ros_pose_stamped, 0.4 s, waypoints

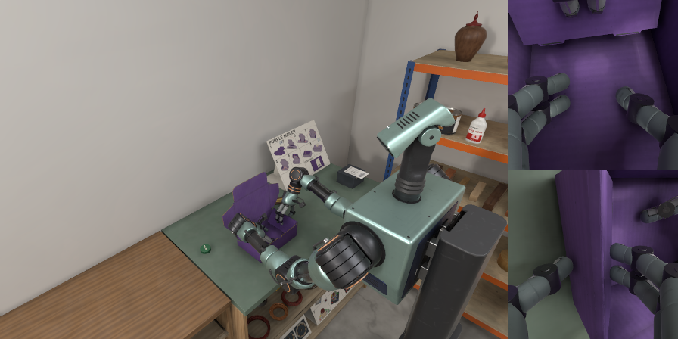R 586 -100 49, -2 45 -89, -4 89 45, 33, tips 0 -28 144, 12 23 146, -12 22 146. L 583 -1 23, 2 -69 -72, -99 9 -12, 43, tips 0 30 146, 12 -30 146, -12 -30 147. Base. Camera -194 714 1008, 66 -55 -51, -66 -75 -4
right_pose: {position: {x: 0.5863, y: -0.1001, z: 0.0489}, orientation: {x: 0.020, y: -0.973, z: -0.232, w: 0.005}}
right_gripper: {position: 0.0331}
right_thumb: {thumb_x: 0.0000, thumb_y: -0.0277, thumb_z: 0.1440}
right_index: {index_x: 0.0115, index_y: 0.0225, index_z: 0.1456}
right_middle: {middle_x: -0.0115, middle_y: 0.0224, middle_z: 0.1455}
left_pose: {position: {x: 0.5835, y: -0.0014, z: 0.0226}, orientation: {x: 0.609, y: -0.701, z: 0.288, w: 0.234}}
left_gripper: {position: 0.0427}
left_thumb: {thumb_x: 0.0000, thumb_y: 0.0301, thumb_z: 0.1458}
left_index: {index_x: 0.0115, index_y: -0.0296, index_z: 0.1464}
left_middle: {middle_x: -0.0115, middle_y: -0.0297, middle_z: 0.1468}
base: {forward: 0.0000, left: 0.0000, turn_left: 0.000}

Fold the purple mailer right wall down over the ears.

right_pose: {position: {x: 0.5878, y: -0.1008, z: 0.0388}, orientation: {x: 0.020, y: -0.989, z: -0.149, w: 0.003}}
right_gripper: {position: 0.0070}
right_thumb: {thumb_x: 0.0000, thumb_y: -0.0182, thumb_z: 0.1424}
right_index: {index_x: 0.0115, index_y: 0.0125, index_z: 0.1442}
right_middle: {middle_x: -0.0115, middle_y: 0.0124, middle_z: 0.1441}
left_pose: {position: {x: 0.5826, y: -0.0004, z: 0.0131}, orientation: {x: 0.608, y: -0.705, z: 0.283, w: 0.231}}
left_gripper: {position: 0.0463}
left_thumb: {thumb_x: 0.0000, thumb_y: 0.0331, thumb_z: 0.1459}
left_index: {index_x: 0.0115, index_y: -0.0297, index_z: 0.1464}
left_middle: {middle_x: -0.0115, middle_y: -0.0305, middle_z: 0.1474}
base: {forward: 0.0000, left: -0.0001, turn_left: 0.000}
